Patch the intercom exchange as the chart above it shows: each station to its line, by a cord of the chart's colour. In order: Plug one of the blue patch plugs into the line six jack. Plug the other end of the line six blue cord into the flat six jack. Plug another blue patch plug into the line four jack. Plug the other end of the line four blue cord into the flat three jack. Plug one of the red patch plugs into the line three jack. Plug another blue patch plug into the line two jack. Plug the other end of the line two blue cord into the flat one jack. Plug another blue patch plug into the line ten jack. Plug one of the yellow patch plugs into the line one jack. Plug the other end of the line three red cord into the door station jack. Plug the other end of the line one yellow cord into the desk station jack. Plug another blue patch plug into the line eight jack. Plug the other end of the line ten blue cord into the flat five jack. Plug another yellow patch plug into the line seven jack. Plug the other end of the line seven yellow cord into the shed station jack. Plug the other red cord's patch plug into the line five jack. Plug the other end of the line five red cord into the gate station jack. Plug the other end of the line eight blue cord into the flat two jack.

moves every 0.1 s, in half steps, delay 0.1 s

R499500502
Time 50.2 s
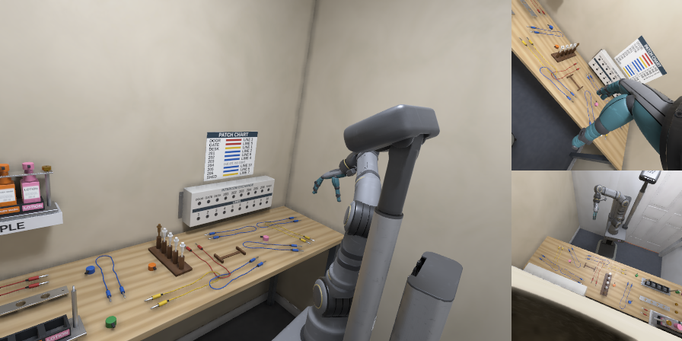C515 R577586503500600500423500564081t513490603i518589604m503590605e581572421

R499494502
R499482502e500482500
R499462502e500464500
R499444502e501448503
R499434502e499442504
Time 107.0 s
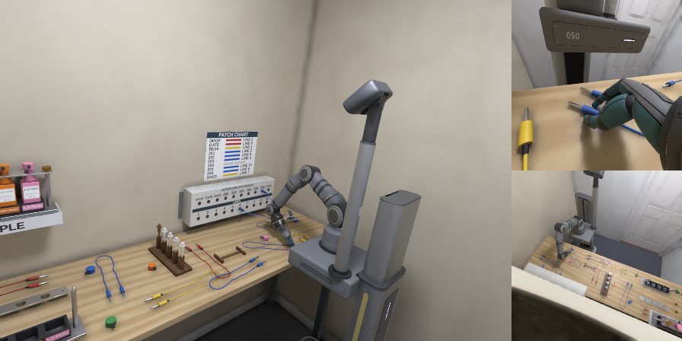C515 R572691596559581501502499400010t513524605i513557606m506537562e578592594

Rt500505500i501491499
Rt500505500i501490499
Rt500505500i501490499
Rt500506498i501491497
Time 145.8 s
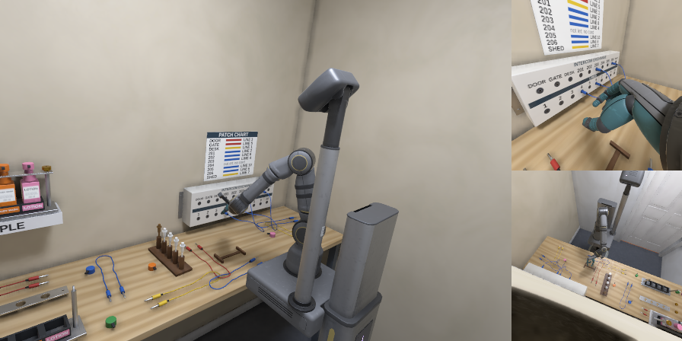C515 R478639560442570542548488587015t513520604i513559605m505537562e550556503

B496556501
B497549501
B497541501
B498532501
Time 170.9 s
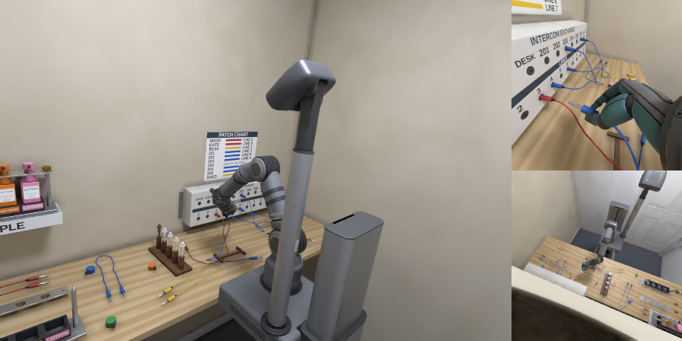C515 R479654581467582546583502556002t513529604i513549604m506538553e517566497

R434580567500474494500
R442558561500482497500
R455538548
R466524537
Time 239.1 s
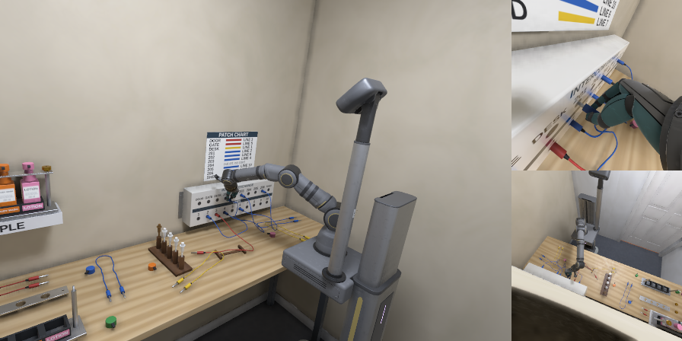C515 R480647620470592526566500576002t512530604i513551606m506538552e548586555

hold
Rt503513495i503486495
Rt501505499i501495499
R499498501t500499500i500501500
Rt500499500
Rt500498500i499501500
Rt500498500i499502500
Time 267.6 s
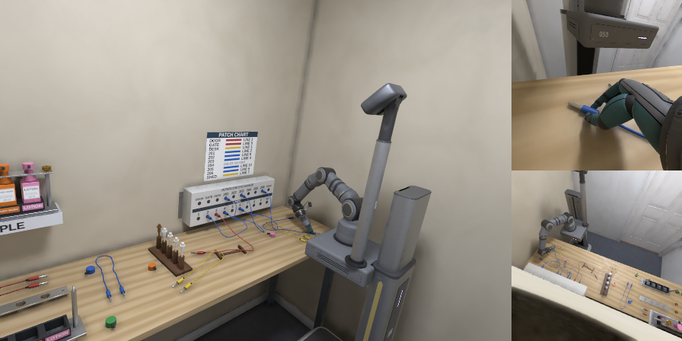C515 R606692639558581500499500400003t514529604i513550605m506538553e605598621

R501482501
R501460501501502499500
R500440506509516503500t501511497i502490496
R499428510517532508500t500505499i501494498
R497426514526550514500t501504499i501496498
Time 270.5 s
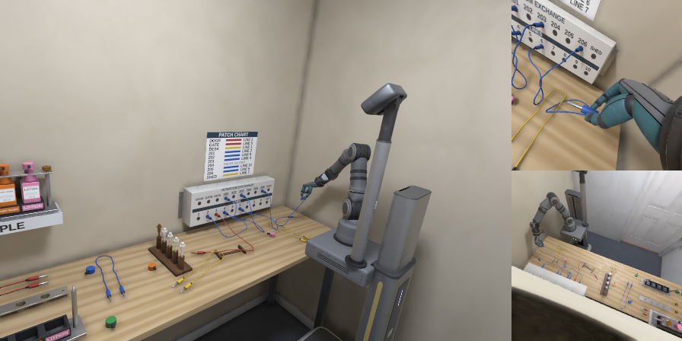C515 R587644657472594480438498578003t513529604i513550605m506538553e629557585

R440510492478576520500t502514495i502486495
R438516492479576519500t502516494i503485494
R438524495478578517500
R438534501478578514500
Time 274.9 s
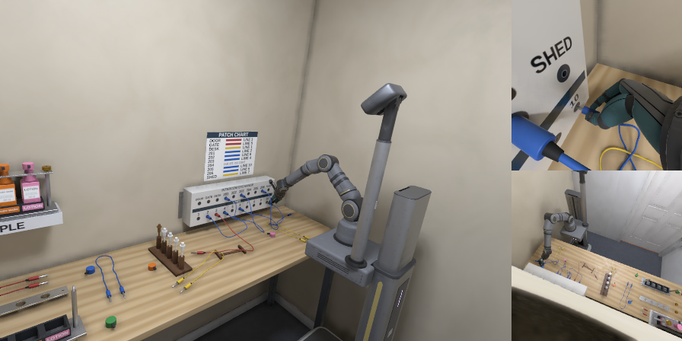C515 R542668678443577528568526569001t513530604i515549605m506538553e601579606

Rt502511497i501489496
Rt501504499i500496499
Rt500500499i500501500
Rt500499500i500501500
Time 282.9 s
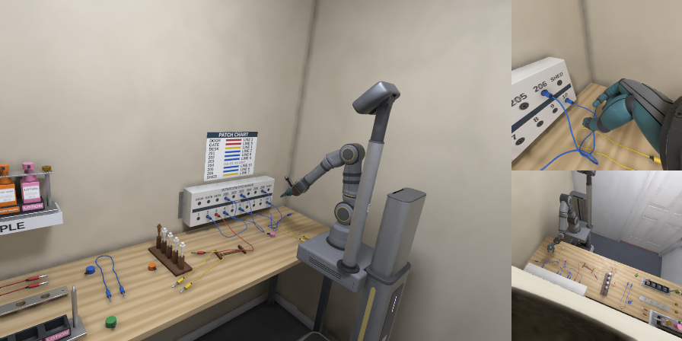C515 R554639638438567541559505581015t512520605i513559605m506537562e610554559

B501569500
B501569500
B500567499
B500563499
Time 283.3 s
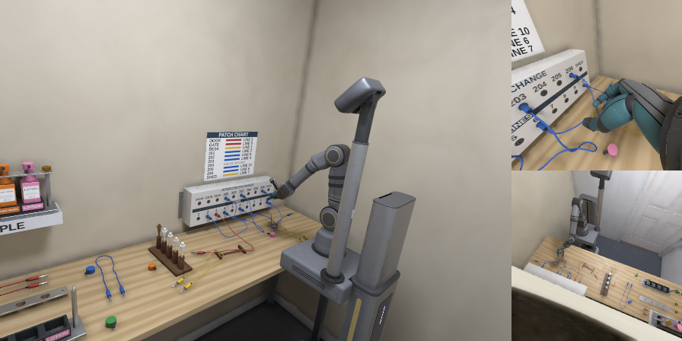C515 R533639619438567541559505581015t512520605i513559605m506537562e590554540

B501557499
B501549500
B501539500
B500528500
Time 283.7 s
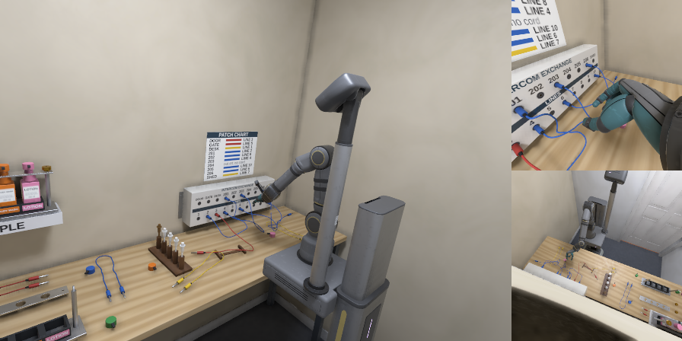C515 R515639602438567541559505581015t512520605i513559605m506537562e572554523

B500517500
hold
hold
hold
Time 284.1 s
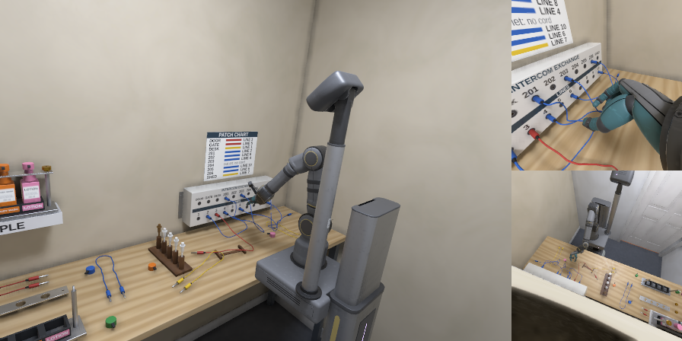C515 R509639596438567541559505581015t512520605i513559605m506537562e566554517

hold
hold
hold
hold
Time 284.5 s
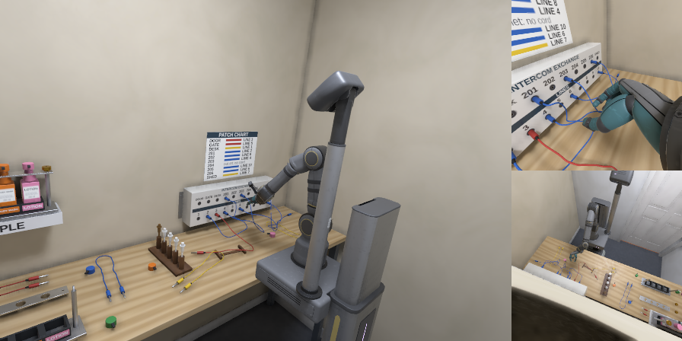C515 R510639597438567541559505581015t512520605i513559605m506537562e566554518

R486496489501494499500
R467492474503486500500
R441488449504474499500
R420484431507462498500
R400480414510450496500
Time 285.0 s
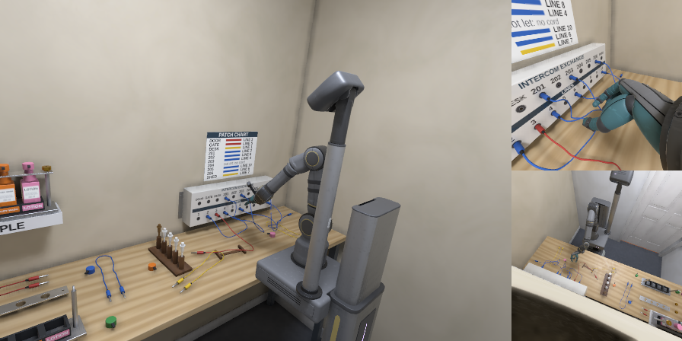C515 R506638593436567538554504584015t512520605i513559605m506537562e567554517

R385476403513438496500
R378476393513430496500
R376480389515424495500
R383494382514422494500
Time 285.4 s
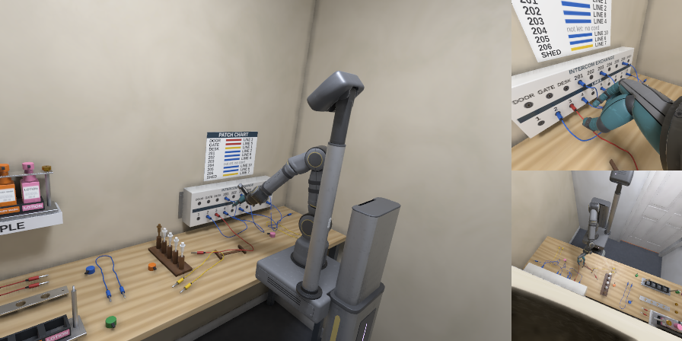C515 R489635579429567522528497596015t512520605i513559605m506537562e567554514

R395512376513420493500
R413534369510418490500
R430554365507418487500
R450574365505416486500
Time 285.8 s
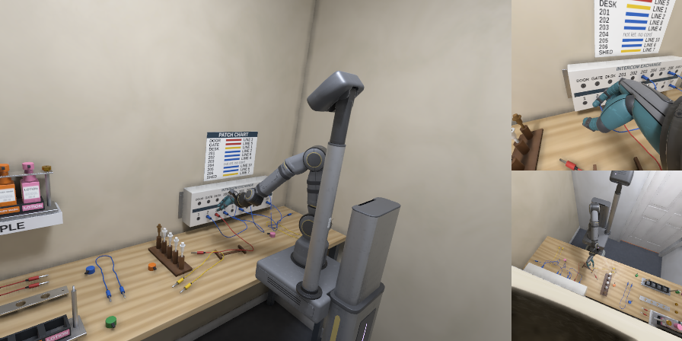C515 R472636559427569497486490598015t512520605i513559605m506537562e564554515

R464590365504418484500
R474600366503418483500
R479604366501420482500
R482608366500424483500
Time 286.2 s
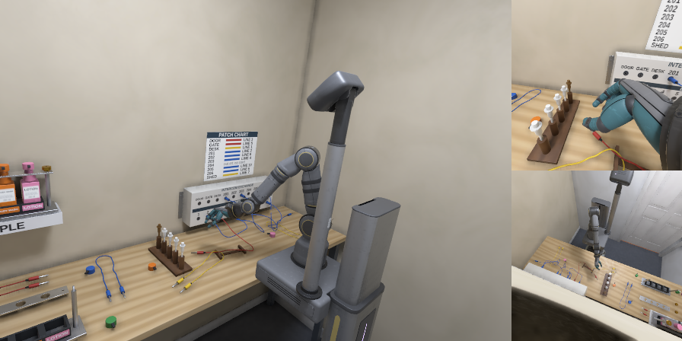C515 R465648538441575471445489583015t512520605i513559605m506537562e556557520

R482608369500428483500
R482606377498438484500
R483602391498446487500
R484594413498460490500
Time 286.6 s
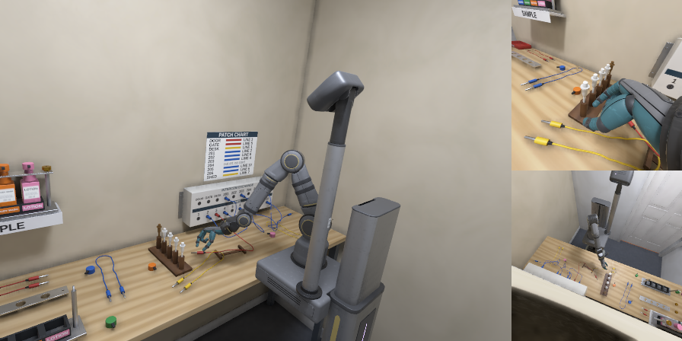C515 R462665517463580452417495556015t512520605i513559605m506537562e543564528

R486582434498470493500
R489564454
R492548470
R497530483
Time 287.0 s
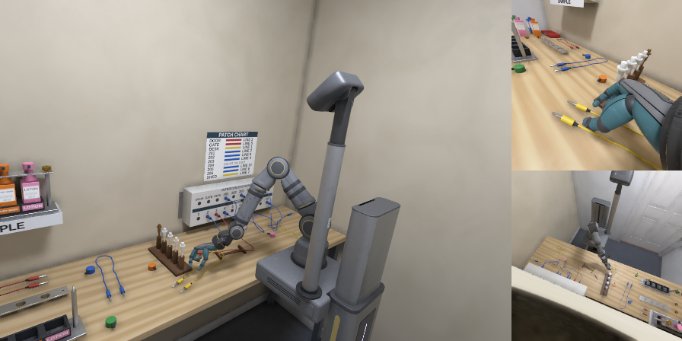C515 R460678504477581446408500539015t512520605i513559605m506537562e532574532

hold
hold
hold
hold
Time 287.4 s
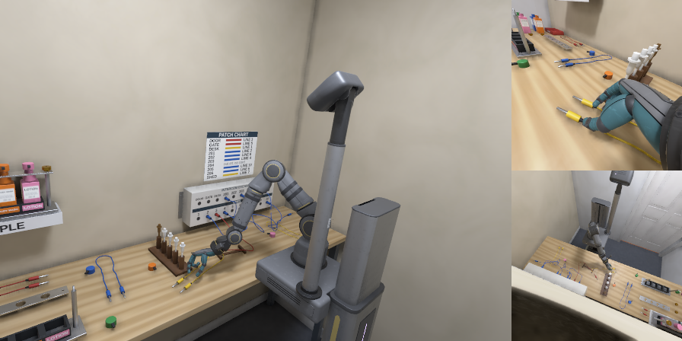C515 R460682502478581445408500538015t512520605i513559605m506537562e529576532

hold
hold
R500498503
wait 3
R498508490500506500500
R495518479500510500500
R491532466
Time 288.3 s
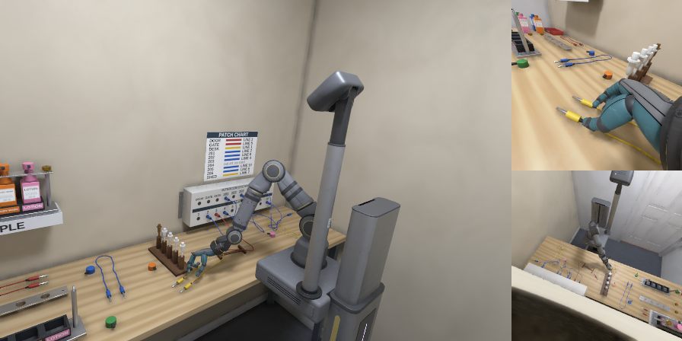C515 R459682502477581446408500539015t512520605i513559605m506537562e529577532

R487538462
R487540468
R490536473
R494528483
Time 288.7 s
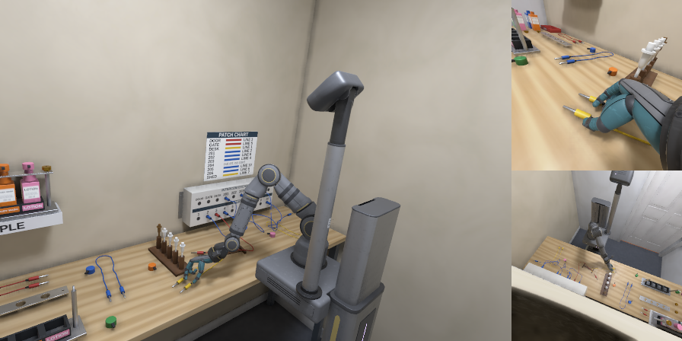C515 R457688497475581446409500542015t512520605i513559605m506537562e524580527

R497522492
hold
hold
R500504500
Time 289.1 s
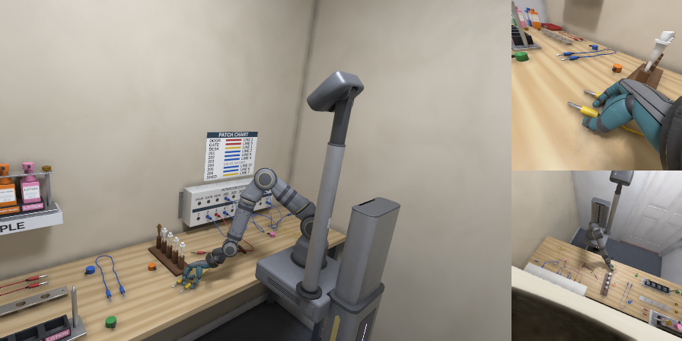C515 R456691494475581447409500542015t513520605i513559605m506537562e521584526

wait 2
Rt499505500i500495500
hold
Rt499505500i500495500
Rt499505500i500494500
Rt499505500i500494500
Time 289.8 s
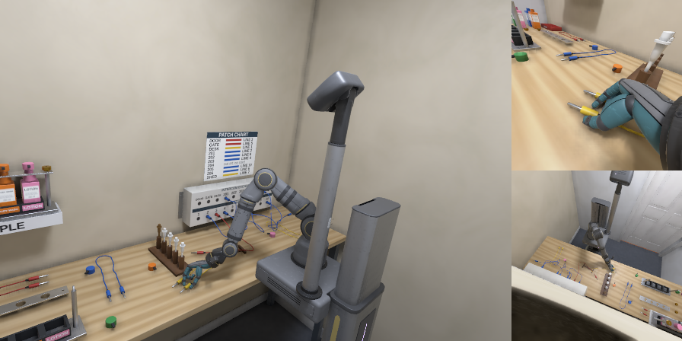C515 R456691494475581447409500542011t514523605i513556606m506537562e521584526

Rt499505500i500493500
Rt499506499i501492499
Rt499506499i501491499
Rt500503499i501493498
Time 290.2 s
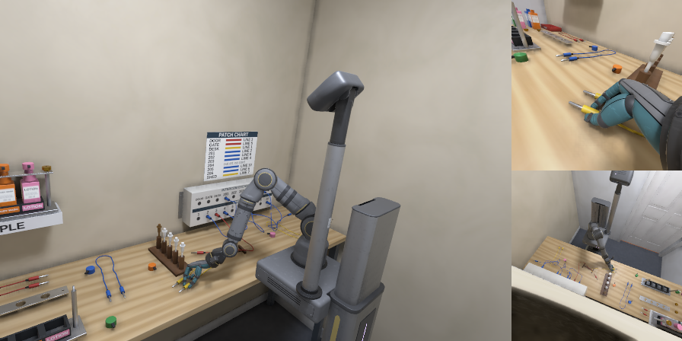C515 R456691494475581447409499542004t513528605i513552607m506537562e521584526

Rt500509497i501488496m500500499
Rt501515494i503482493m500500497
Rt501517493i503481492
Rt501517494m500500497
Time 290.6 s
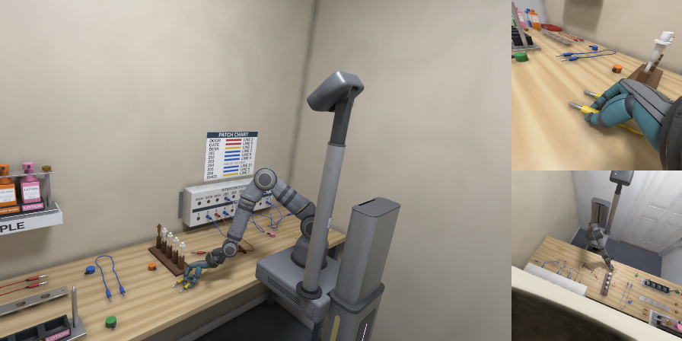C515 R456691494475581447409500542002t514529605i514550606m506537561e521584526

Rm500500497
Ri503482493
hold
Rm500500497
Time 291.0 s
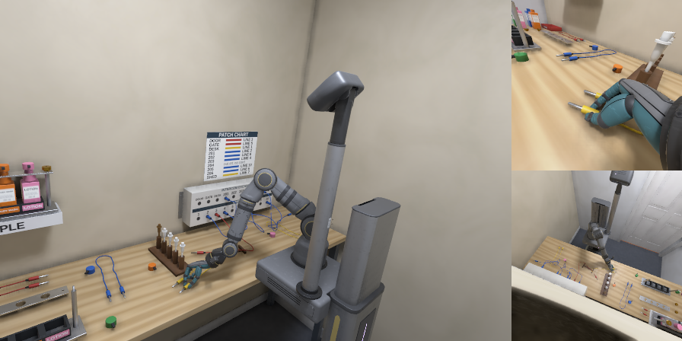C515 R456692494475581447409500542002t514529604i514550606m506537557e521584526

hold
hold
R501484501i500481492m500500498
R503460503500502500500
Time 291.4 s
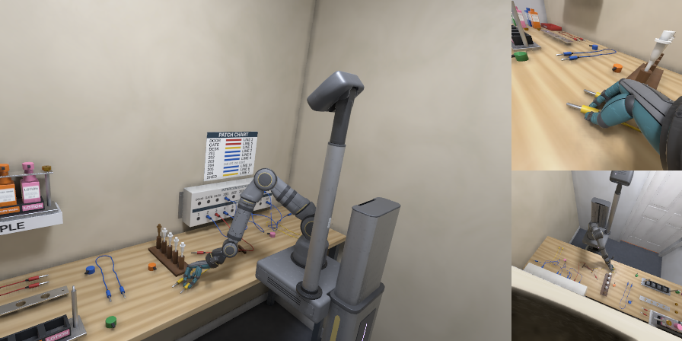C515 R456692494475581447409500542001t514530604i516550606m506537555e521584526

R506426514500512500500
R513398527500526500500t502512496i502487495m500501499
R521378548501542499500t502508498i502491497
R531370566501558499500t502509497i502490497
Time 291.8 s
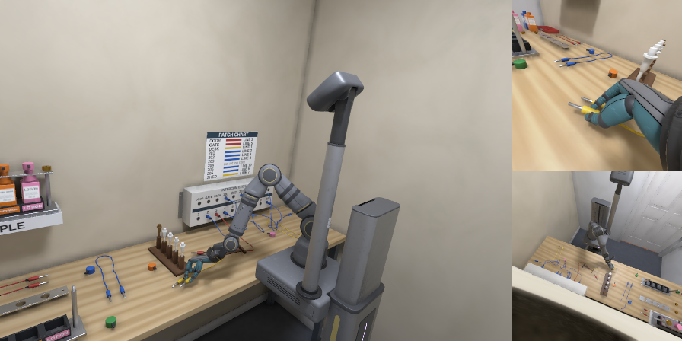C515 R457683496473581448412500547002t513529605i513550606m506537553e526577524

R535374581501568499500t501511496i502488496
R540382588501576499500t501513495i502487495
R537396594499578499500t501515495i502485495
R536410596499580499500t502516495i503484494
